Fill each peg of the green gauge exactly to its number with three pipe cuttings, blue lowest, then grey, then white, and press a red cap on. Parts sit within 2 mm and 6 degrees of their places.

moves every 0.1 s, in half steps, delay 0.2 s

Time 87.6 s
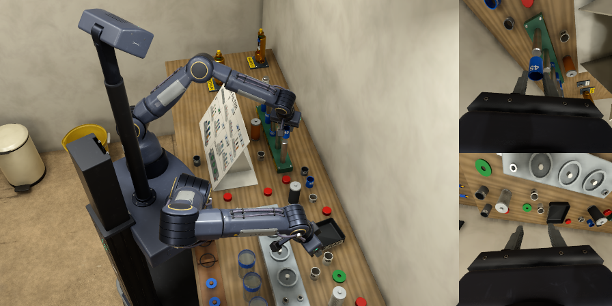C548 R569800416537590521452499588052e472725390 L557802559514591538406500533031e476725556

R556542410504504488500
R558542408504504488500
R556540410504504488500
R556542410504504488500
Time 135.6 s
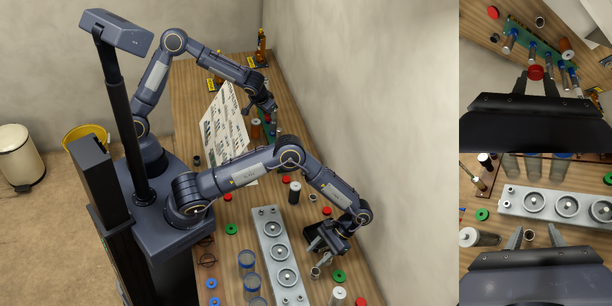C548 R572837427439574471457499590052e548747467 L541796582531591526435500576033e451713579

L498490618
L499490617
L498488621
L498488618
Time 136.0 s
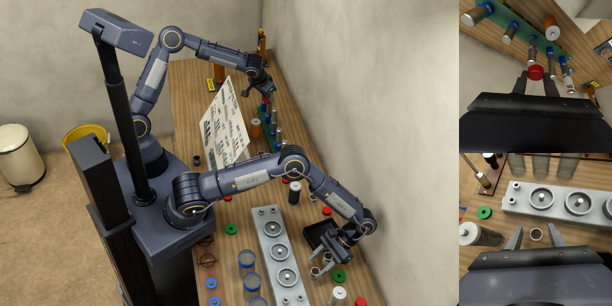C548 R573839426439573471457500590052e549750466 L541795603531591526435500576033e448717587

L499488617
L499490614e510548539
L499492604e513550536
L497492587
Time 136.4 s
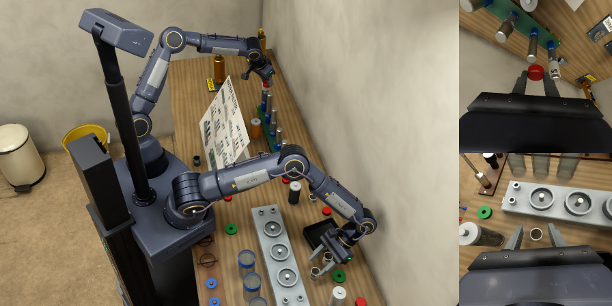C548 R573839426439573471457500590052e549750466 L541793627531592526435500576033e448724595

L497492552
L498496519
hold
hold
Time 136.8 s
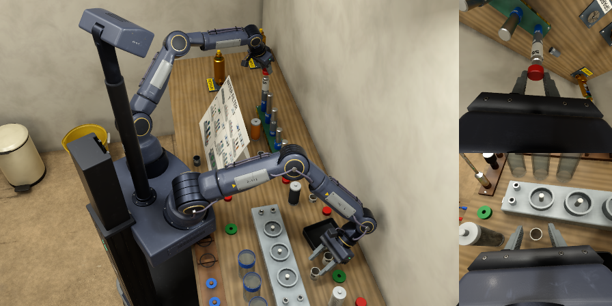C548 R573839426439573471457500590052e549750466 L541791642531592526435501576033e450730599

hold
hold
L497498498
hold
L497498498
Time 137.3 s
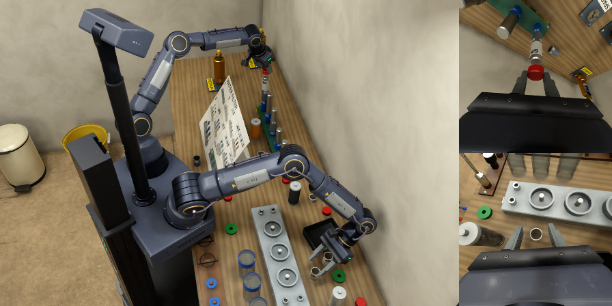C548 R573839426439573471457500590052e549750466 L542791642531591526435500576033e450730598

hold
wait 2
L497514498
L497528498
L496534499
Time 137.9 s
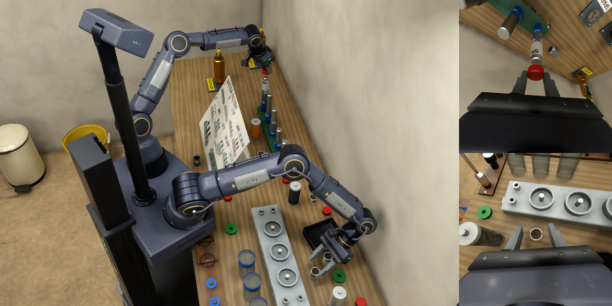C548 R573839426439573471457500590052e549750466 L542792642531591526435500576033e450730598

L496530499
L496528499
L497524500
L497520500
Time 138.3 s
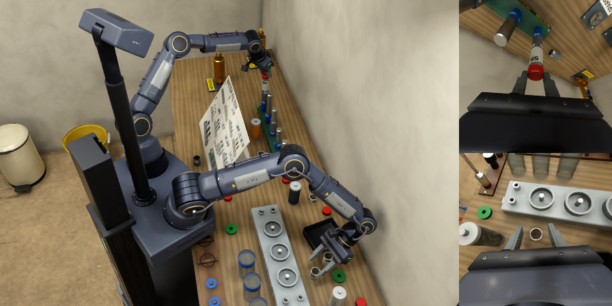C548 R573839426439573471457500590052e549750466 L541799641531591526435500576033e450731599

L497518498
L497522498499500502500
L497526498
hold
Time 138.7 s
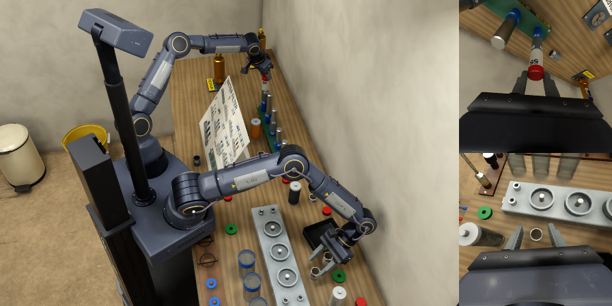C548 R573839426439573471457500590052e549750467 L541800642532591527435500576033e450731600

hold
L497510500
L497500500
L497496500
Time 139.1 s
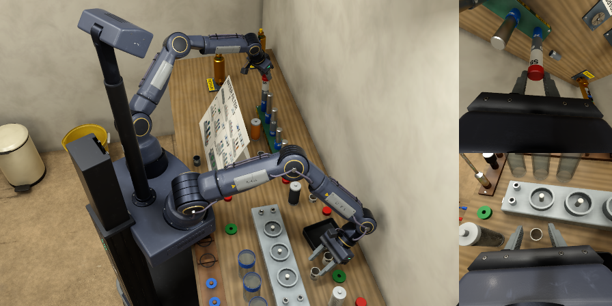C548 R573839426439573471457500590052e549750467 L541800641532591527435500576033e450732600

hold
hold
hold
hold
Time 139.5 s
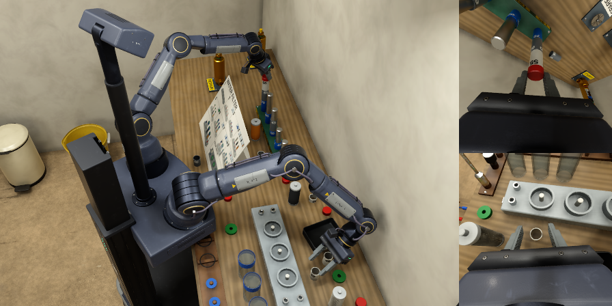C548 R573839426439573471457500590052e549750466 L541800641531592526435500576033e450732599

R497516498 L498496499500500500523
R497534498
R497546498
R497542500500498500460
R497536500500498500460
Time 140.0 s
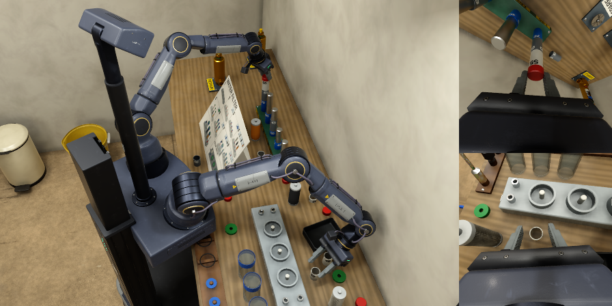C548 R573844426439573470457500590052e550754466 L541800642531591526435500576047e450732599

R497526500500500500460
hold
R497504500500500500460
R499498502500500500468
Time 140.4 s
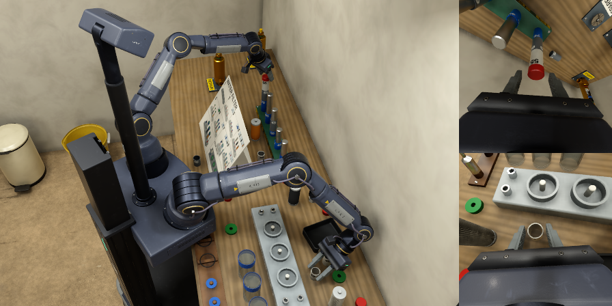C548 R573850426438573470457500590031e551758466 L542800641531592526435500576056e451732599

hold
hold
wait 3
R496464499501500498500 L494470501500502500496
R490428500502502497500e484442510 L490444500499506502500
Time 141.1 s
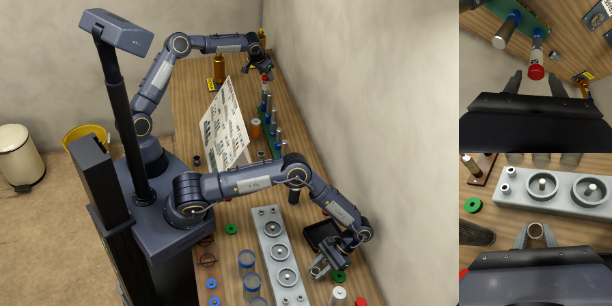C548 R573850426438573470456500590031e551758466 L541800641531592526435500576056e451732599

R476398504503506492500 L479438501498516503500
R460398512504512488500 L465460503496526505500
R448398515506516482500 L454478507495534506500
R439402516509518479500 L451490504495538509500
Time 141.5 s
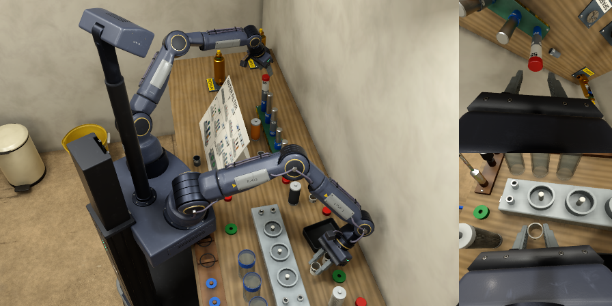C548 R570836426440576473459500591031e546741467 L539791641531592523441500581052e447729600

R434406516509520479500 L451496504495538509500
R431408519507522478500 L452496503495540509500
R431410519506522477500 L451494504495540509500e474512520
R432410518506520477500 L451494504498538509500e476510517
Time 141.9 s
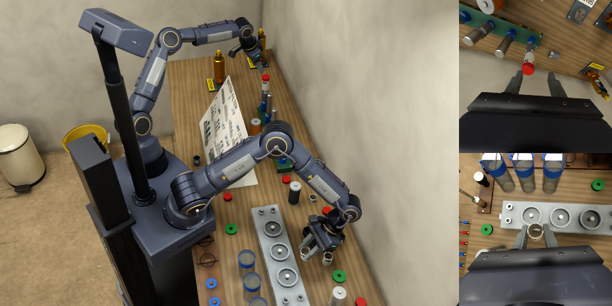C548 R556814430452586487473500596031e528715463 L528789643530595510467500595052e440729603

R435414515506520477500 L452496506500536510500e480510512
R438418514505520478500 L453496504500536510500
R444426512502518481500 L459496503499532507500
R451438510502514484500 L463496504499528507500
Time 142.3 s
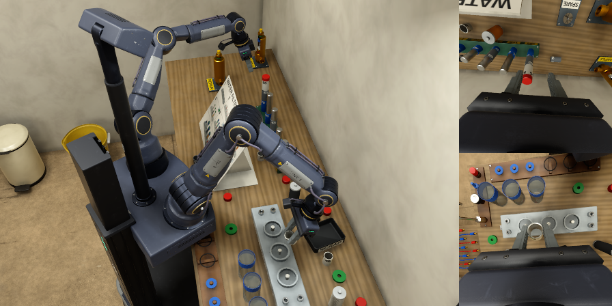C548 R544798434464593495486500599031e499697449 L520788644525597503491500600052e435730606

R455442508502514484500e389528343 L466496504499526507500
R451434510502516481500e393546359 L463496504501528508500
R443418511500520477500e386552389 L458496505501534508500
R432408512500522474500e386558412 L449496506503538510500
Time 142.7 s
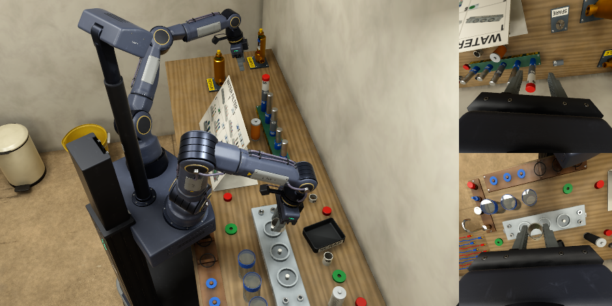C548 R535786436476597499496500600031e474701419 L513787645521598497511500599052e432730607

R430410511499522476500e399556440 L448494507504538508500
R440420511499520479500 L450500509505538509500
R453436508500516484500 L451508510505538509500
R469458506499510492500 L453522508505538509500
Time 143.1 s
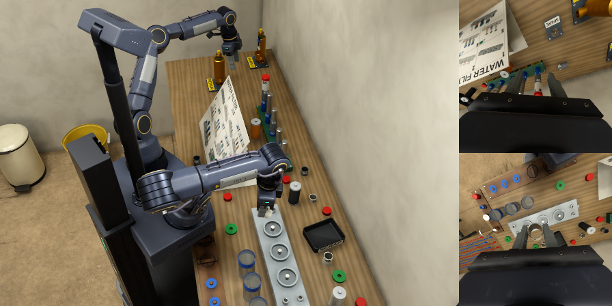C548 R520766439496600500512500599031e453713404 L502787647512599495540500592052e428730608

R485480503 L451532507505538509500
L450540509505538509500
L450540509507538508500
L453540508506536505500
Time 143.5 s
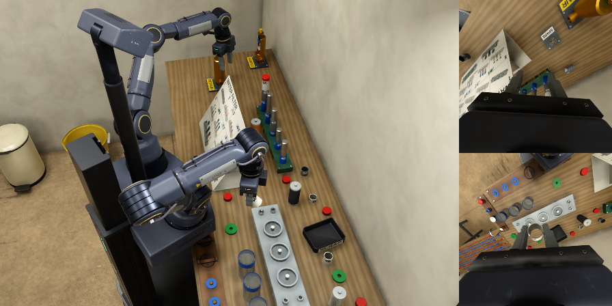C548 R516761440500600500517500599031e449715403 L492793649505600496563500578052e423730609

R498500499 L462532506506530505500
L475520503505520504500
L487508500
L496500499500502500500
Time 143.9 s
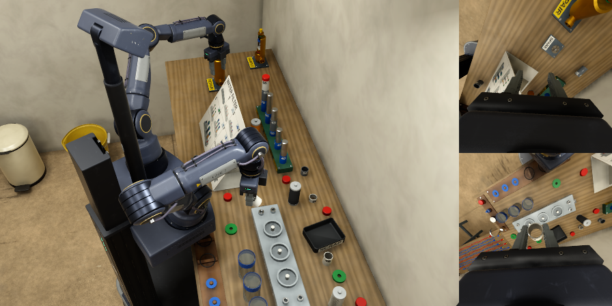C548 R517761440500600500517500599031e449715403 L485800650500600500578500563052e418729610

hold
hold
hold
hold
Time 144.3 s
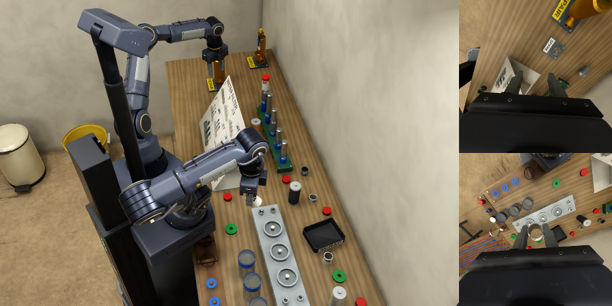C548 R517761440500600500517500599031e449715403 L484800650500600500579500562052e418729610

R500500497
hold
R500500497
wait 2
B501501499
B503507493
B507517483
B513530470
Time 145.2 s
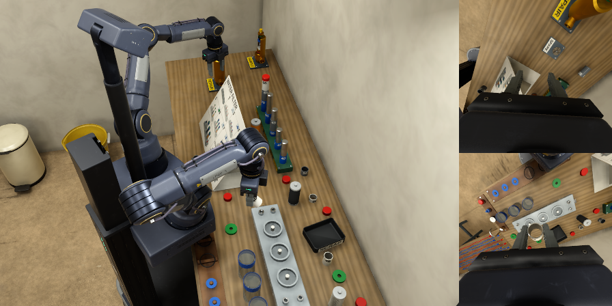C548 R517761440500600500517500598031e448715404 L485800651500600500579500561052e419729611

L498502503 B518542458
B523551448
B526557442
R500500497 B528561437
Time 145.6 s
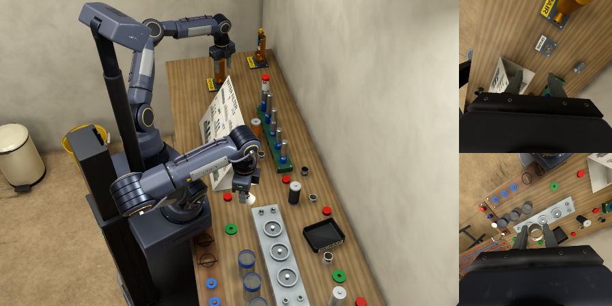C548 R509761445500600500526500597031e435715418 L496800658500600500584500554052e428729627

B528561436
B528560437
B527557440
B522549449
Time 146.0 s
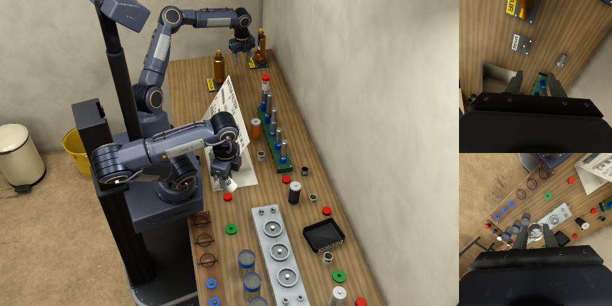C548 R495761458500600500543500590031e418715446 L520800670500600500592500538052e449729652

B518542457
B513531469
B509520480
hold
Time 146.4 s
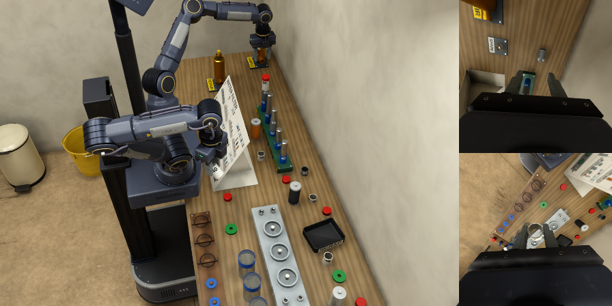C548 R487761471500600500555500584031e409715466 L541801677500600500597500525052e465729667

hold
hold
hold
hold
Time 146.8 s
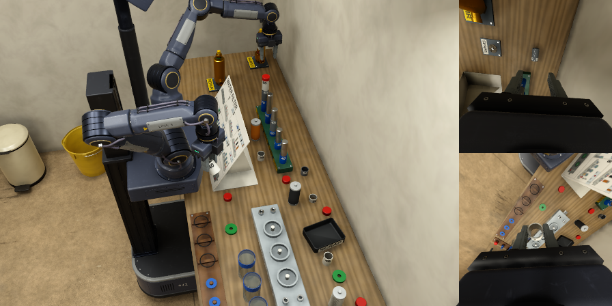C548 R485761472500600500557500582031e408715468 L545800677500600500597500523052e467729669

hold
hold
hold
L498528499
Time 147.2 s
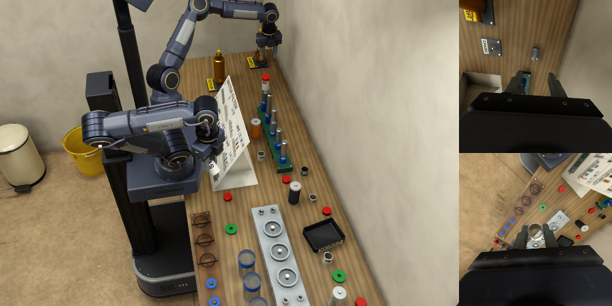C548 R485761473500600500557500582031e408715468 L545800677500600500597500523052e468729669

L500560497
L498592496
L498606496
L498618496500502500500
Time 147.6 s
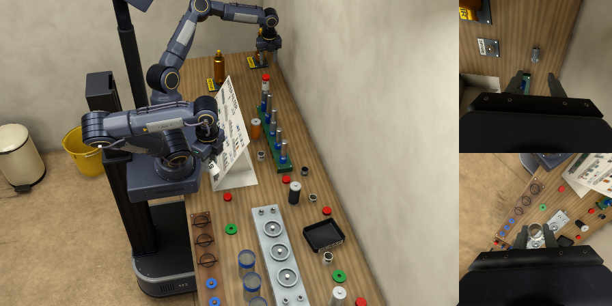C548 R485761473500600500557500582031e408715468 L545811677500600500597500523052e469733670

L499612494e522554517
L499602494e520554516
L498586496
L498572499
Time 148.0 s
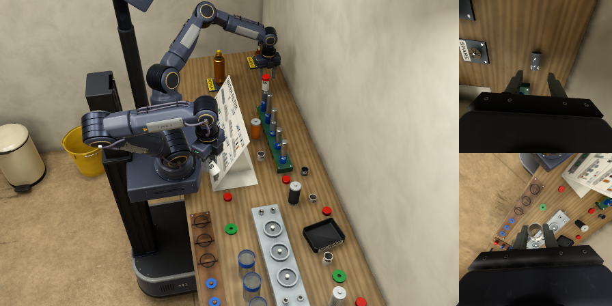C548 R485761473500600500557500582031e408715468 L545834676500600500598500522052e474743674

L498562499
L497554500
L498550499
L500542500
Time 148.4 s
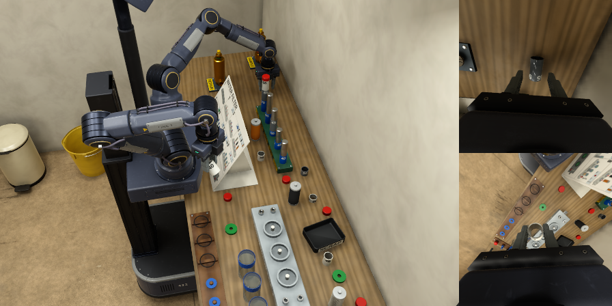C548 R485761473500600500557500582031e408715468 L545848676500600500598500522052e477751675

L500534500
L499518502
hold
hold
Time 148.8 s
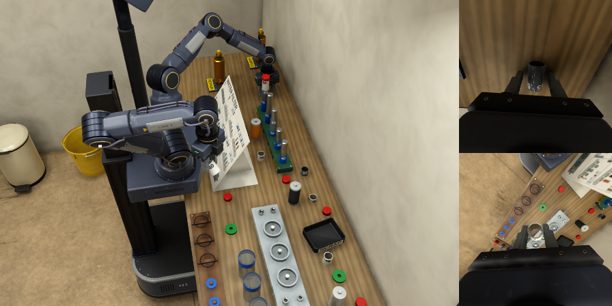C548 R486761473500600500557500582031e408715468 L545855676500600500598500522052e479755675

L498496499500500500460
L498498499500500500460
L498498499500500500460
L498498499501500498460
L498498499501500498467
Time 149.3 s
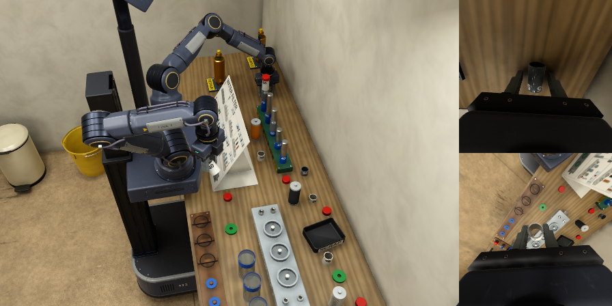C548 R485761473500600500557500582031e408715468 L545855676500600500597500522040e478755675

hold
hold
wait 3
L498472499499502502500
L497446500
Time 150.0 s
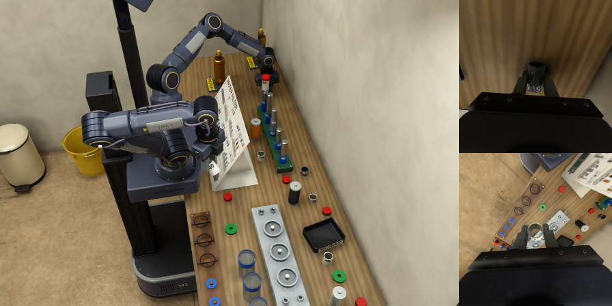C548 R485761473500600500557500582031e408715468 L545855676501600500598499522031e478755675

L491430505500494500500
L483434512500486500500e472462503
L473456524500478500500
L464480533500470500500
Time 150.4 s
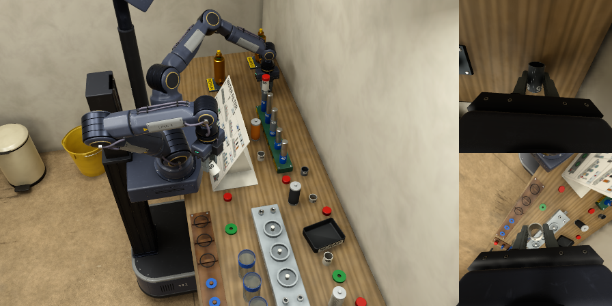C548 R485761473500600500557500582031e408715468 L543844677500600500597500526031e475748675

L459492539500464500500
L456494539500464500500
L456494539502464501500
L457496538500464500500
